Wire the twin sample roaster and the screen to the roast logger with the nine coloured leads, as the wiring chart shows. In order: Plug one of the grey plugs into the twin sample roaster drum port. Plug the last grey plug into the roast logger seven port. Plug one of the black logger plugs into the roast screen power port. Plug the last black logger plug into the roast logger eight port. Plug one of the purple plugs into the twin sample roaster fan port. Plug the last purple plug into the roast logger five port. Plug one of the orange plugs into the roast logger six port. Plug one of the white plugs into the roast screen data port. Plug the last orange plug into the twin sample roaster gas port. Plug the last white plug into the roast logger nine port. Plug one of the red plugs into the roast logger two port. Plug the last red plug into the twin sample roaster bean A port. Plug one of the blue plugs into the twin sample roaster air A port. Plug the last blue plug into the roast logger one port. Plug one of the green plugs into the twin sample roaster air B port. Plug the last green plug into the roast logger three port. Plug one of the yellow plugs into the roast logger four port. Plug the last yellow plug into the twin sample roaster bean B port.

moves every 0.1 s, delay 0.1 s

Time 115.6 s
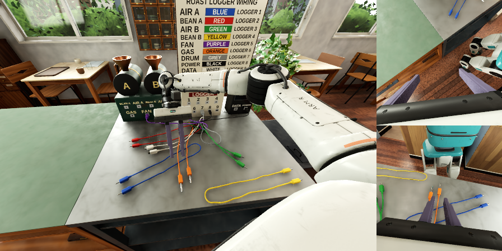C540 R490598325511579439402500482028e549534333 L383572240509597524593500464128e385536155 E471540

hold
hold
hold
R503506488500500500497
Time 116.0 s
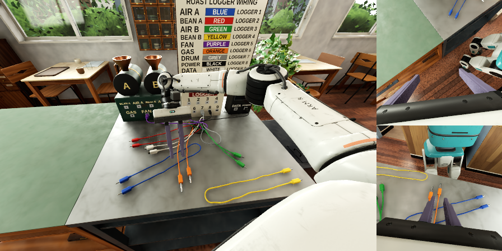C540 R490598325512579439402500480028e549534333 L383572240510597524593500464128e385536155 E471540

R505512476
R506515474500499500500
R505515477
R503516484
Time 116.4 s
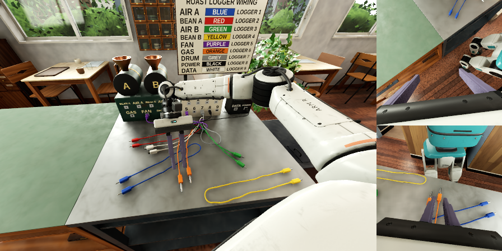C540 R492604316513579440402500479025e553535333 L383572240510597524593500464128e385536155 E471540

R502516491
R501516495
R501515497
R500510498
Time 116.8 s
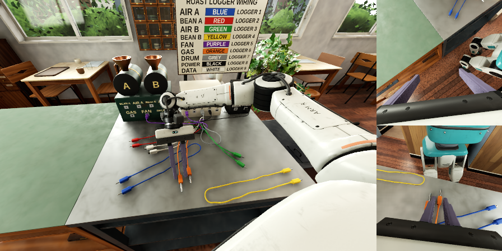C540 R493611312513579440402500479025e555539333 L383572240510597524593500464128e385536155 E471540

Re499497500
hold
R500499500500499500475
hold
